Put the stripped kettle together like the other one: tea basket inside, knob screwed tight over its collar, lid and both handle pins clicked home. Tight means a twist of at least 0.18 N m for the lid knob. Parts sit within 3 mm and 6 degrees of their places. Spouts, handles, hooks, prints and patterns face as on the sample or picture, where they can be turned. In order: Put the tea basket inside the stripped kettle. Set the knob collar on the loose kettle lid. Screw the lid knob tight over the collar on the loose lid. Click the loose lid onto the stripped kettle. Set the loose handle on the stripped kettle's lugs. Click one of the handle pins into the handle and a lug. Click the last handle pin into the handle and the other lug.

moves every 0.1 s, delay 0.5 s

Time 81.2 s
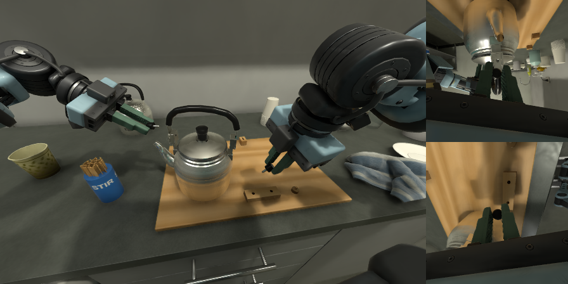C533 R532555313477594524527530408016e621521291 L462541330582557503515474595016e382526261 E485534

R494482506497505524500
R489492504498503516500
R486502503499502508500
R490504502
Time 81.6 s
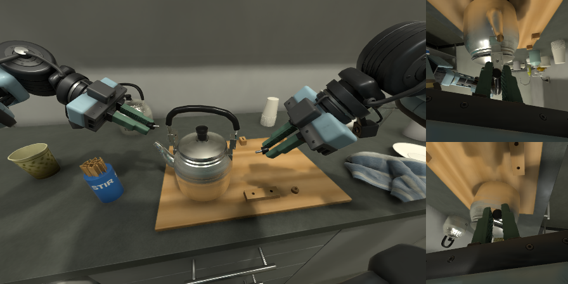C533 R528546316439576524501532405016e631532282 L462541330582557503515474595016e382526261 E485534

hold
R500500500
hold
R500501500 L500501500
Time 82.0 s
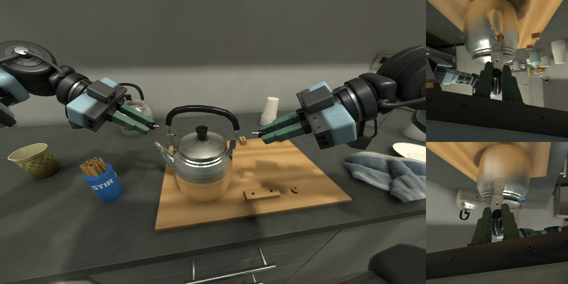C533 R525540319422556526487526404016e634537278 L462541330582557503515474595016e381526261 E485534

R499506502500500499500 L502506502
R497511504500500497500 L504512504
R497513506500501497500 L505515505
R497512506500501497500e497497504 L505514504
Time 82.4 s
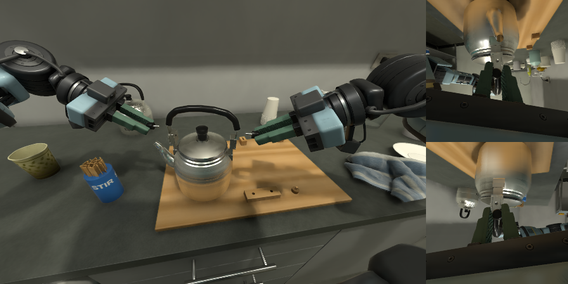C533 R523541319421554527485526405016e634536279 L462540330582557503515474595016e382526261 E485534

R496508503e497495503 L505509502
R495503501 L505503501
L504500500
hold
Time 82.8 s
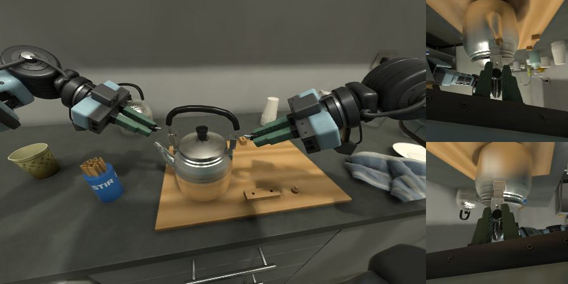C533 R522543320422556527486526405016e633536280 L462543331582557503515474595016e382527262 E485534

R500500501
hold
hold
R499500500 L501500500
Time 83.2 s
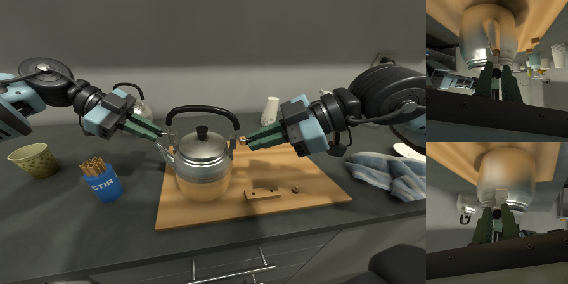C533 R521546322423558528486526405016e632535282 L465547332582557503515474595016e383528263 E485534

R498500500 L502500500
R497500501 L503500499
R496500501 L504500499
R494500501 L505500499
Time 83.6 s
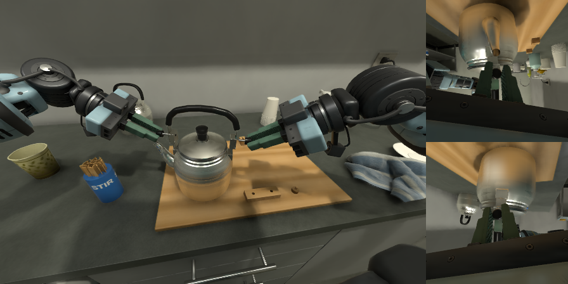C533 R520546322423558528486526405016e632535282 L465547332582557503515474595016e383528263 E485534

R494500501 L506500500
R493500501 L507500499
R492500501 L509500499
R491500501500500500500 L510500498
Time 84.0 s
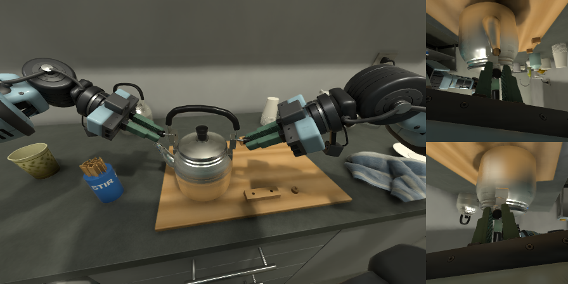C533 R519546322423558528486526405016e631534283 L466547331582557503515474595016e383528263 E485534

R491500501e494491505 L511500498e503495502
R488501501e493484503 L513500497
R488501501e492481502 L514500497
Re494486501 L512500497499501499500
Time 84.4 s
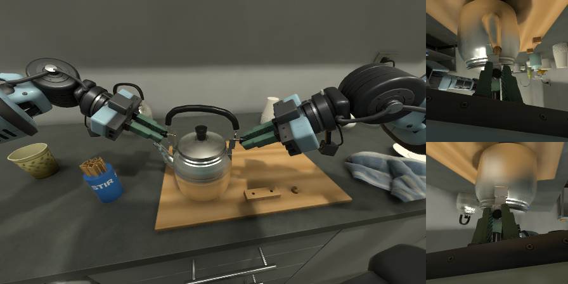C533 R517546322424558528485526405016e630533284 L468547331582557503515474595016e384528264 E485534

R492500501
hold
hold
R494500500 L508500498
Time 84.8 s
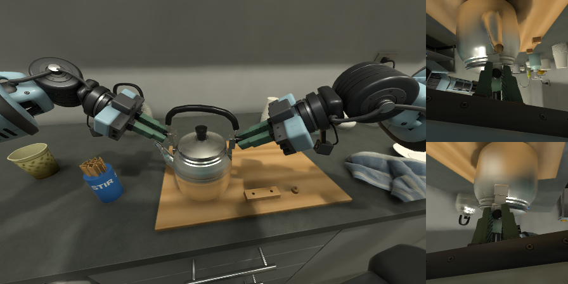C533 R515546323424559528485526405016e628528285 L469547331582558504514474596016e384526264 E485534

R496500500 L503500499
R499500500 L501500499
R501500500 L499500500
hold
hold
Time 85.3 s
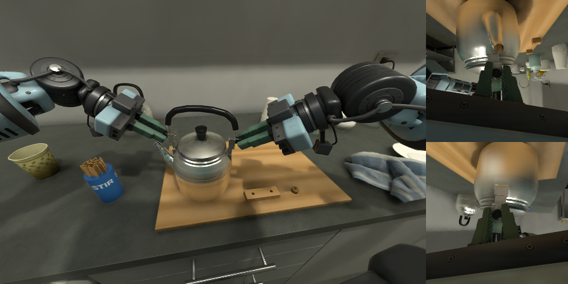C533 R515547323424559528485526405015e628527285 L469547332581558504514474596016e385526264 E485534

R500500500
hold
hold
hold
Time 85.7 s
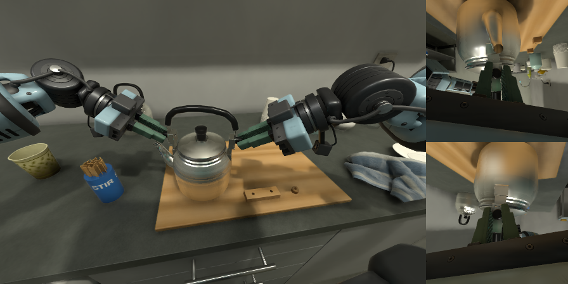C533 R515547323423558528485526405015e628528285 L469548332582557503515474596016e384527264 E485534

R500500500500500500513 L499499500500500500513
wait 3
R504499499 L496499500
R514496498 L487497502
R523490496500500500531 L479491503500500500531
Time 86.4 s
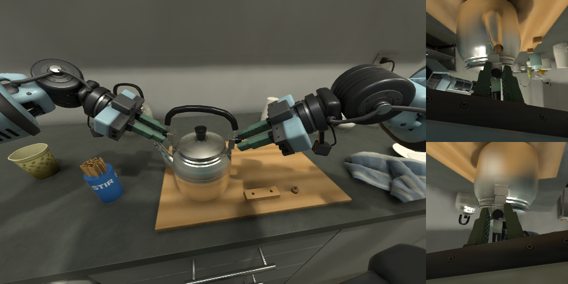C533 R515547323423558528485526405028e628528285 L469547332582557503514474596025e384527264 E485534

R526481496 L476482503
R527474496e509511488 L474474503
R527470496e507511491 L472470504
R525472497e505506492 L474470504
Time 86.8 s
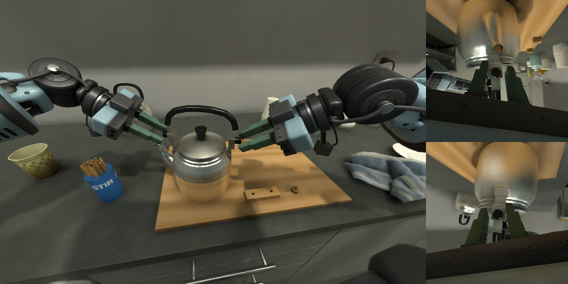C533 R516546323423558528485526405028e629528284 L468547332582557503515474596029e384527264 E485534

R522475497499500500500e504503493 L478476504
R516481498 L485482502
R507491499 L493491501
R501497500
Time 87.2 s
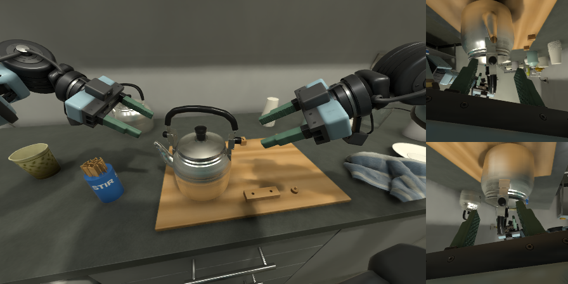C533 R527538321423558528485527405059e634534278 L457539333582557503514474596060e383526262 E485534

hold
hold
hold
hold
